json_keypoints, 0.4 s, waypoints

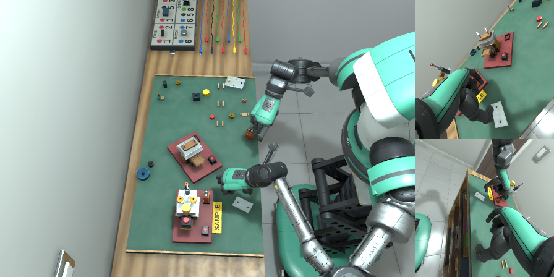R 378 -80 126, -2 0 -100, 51 86 -1, 39, tips 15 10 115, 15 84 116, 6 43 75, -10 40 66, -21 39 60. L 491 114 80, 1 0 -100, -95 33 -1, 39, tips 15 -10 115, 15 -84 116, 6 -43 74, -10 -41 65, -21 -39 59. Base. Camera 559 662 1157, 2 -57 -82, -100 -2 0
{"right": {"points": [381.0, -80.0, 246.2, 363.5, -105.5, 126.6, 393.4, -54.5, 126.0], "thumb": [15.3, 9.7, 115.1], "index": [15.2, 84.3, 116.4], "middle": [6.2, 43.2, 74.7], "ring": [-10.2, 40.4, 66.4], "little": [-21.2, 38.9, 59.6]}, "left": {"points": [489.8, 113.7, 199.9, 463.2, 123.2, 79.6, 519.0, 104.0, 80.2], "thumb": [14.7, -9.6, 115.4], "index": [15.2, -83.8, 116.1], "middle": [6.3, -43.5, 74.2], "ring": [-9.7, -40.7, 65.4], "little": [-21.5, -39.3, 59.1]}, "base": [0.0, 0.0, 0.000]}

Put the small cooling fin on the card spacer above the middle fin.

{"right": {"points": [380.8, -80.2, 245.6, 363.3, -106.0, 126.0, 393.3, -54.8, 125.3], "thumb": [15.2, 9.3, 115.2], "index": [15.2, 83.9, 116.2], "middle": [6.3, 43.3, 74.0], "ring": [-10.3, 40.7, 65.7], "little": [-20.9, 38.8, 59.7]}, "left": {"points": [459.3, 142.8, 161.6, 433.8, 156.5, 41.5, 486.0, 129.4, 41.7], "thumb": [14.6, -9.5, 115.4], "index": [15.3, -83.4, 116.1], "middle": [6.3, -43.5, 74.3], "ring": [-9.7, -40.6, 65.5], "little": [-21.3, -39.3, 58.5]}}
